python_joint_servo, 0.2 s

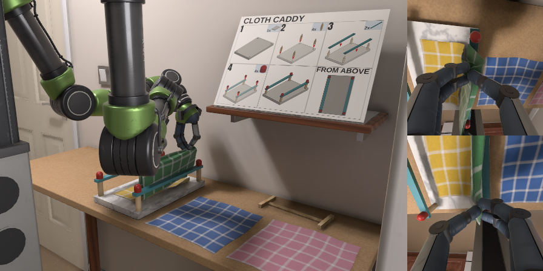R joints -31 -6 113 38 -82 124, 375 43 163, 0 9 -100, -1 -100 -9, 0, tips 0 1 142, 12 13 145, -12 15 145. L joints -12 19 83 44 -90 106, 572 26 164, 0 -9 -100, 0 -100 9, 0, tips 0 -3 142, 12 -16 145, -12 -16 146. Torso joints 769. Base. Camera -353 -702 501, 79 57 -24, 59 -81 1
right.servo_j([-0.537, -0.097, 1.969, 0.658, -1.428, 2.170])
right.gripper.move(0.000)
right.move_thumb(0.000, 0.001, 0.142)
right.move_index(0.012, 0.013, 0.145)
right.move_middle(-0.012, 0.015, 0.145)
left.servo_j([-0.210, 0.333, 1.440, 0.770, -1.570, 1.857])
left.gripper.move(0.000)
left.move_thumb(0.000, -0.003, 0.142)
left.move_index(0.012, -0.016, 0.145)
left.move_middle(-0.012, -0.016, 0.146)
torso.move(0.769)
base.move(0.000, 0.000, 0.000)

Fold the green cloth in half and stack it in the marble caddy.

right.servo_j([-0.542, -0.097, 1.957, 0.657, -1.416, 2.167])
right.gripper.move(0.001)
right.move_thumb(0.000, 0.009, 0.138)
right.move_index(0.012, 0.002, 0.141)
right.move_middle(-0.012, 0.009, 0.143)
left.servo_j([-0.211, 0.334, 1.430, 0.758, -1.565, 1.851])
left.move_thumb(0.000, -0.012, 0.137)
left.move_index(0.012, -0.007, 0.142)
left.move_middle(-0.012, -0.007, 0.142)
